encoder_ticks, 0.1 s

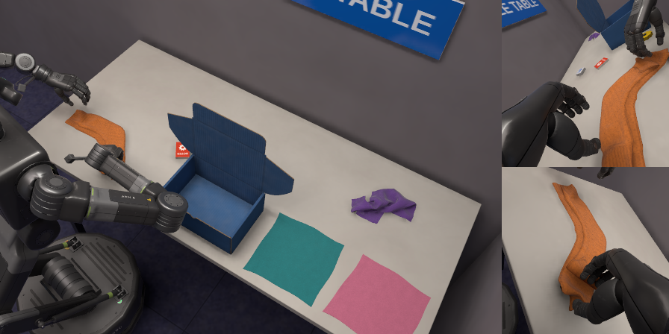R joints 63 37 -91 136 30 -71 54, 289 -13 839, 0 0 -100, 66 75 0, 34, tips 15 24 124, 21 72 125, 4 73 125, -13 73 122, -28 75 109. L joints 11 92 -31 122 132 -23 -63, 368 268 908, 20 -28 -94, -53 78 -35, 50, tips 15 -14 125, 21 -79 125, 4 -80 125, -12 -80 122, -27 -82 109. Torso joints 283. Base. Camera -155 -1068 2297, 45 39 -81, 69 -72 4
2759,2468,1011,3601,2391,1242,2664,34,15,24,124,21,72,125,4,73,125,-13,73,122,-28,75,109,2172,3093,1694,3438,3548,1783,1331,50,15,-14,125,21,-79,125,4,-80,125,-12,-80,122,-27,-82,109,283,0,0,2048

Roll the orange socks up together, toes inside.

2735,2475,997,3595,2356,1255,2663,31,15,24,124,21,71,125,4,72,125,-13,73,122,-28,75,109,2172,3093,1694,3438,3548,1783,1330,50,15,-14,125,21,-80,125,4,-80,125,-12,-80,122,-27,-82,109,283,0,0,2048
